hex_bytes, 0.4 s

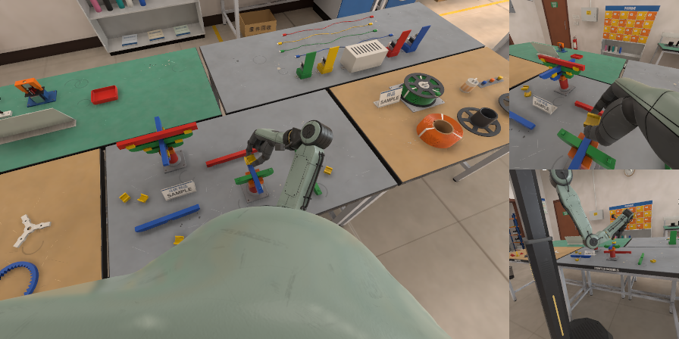R -8 672 438, -47 85 -24, -47 -1 88, 13, tips 20 34 149, 20 78 150, 9 54 76, -13 52 67. Base. Head 10 60. Camera 870, 0 87 50, 100 0 0

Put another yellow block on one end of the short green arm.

5826467CE6FD7F799AFFF800800800800800800800800800800800800800800800800800
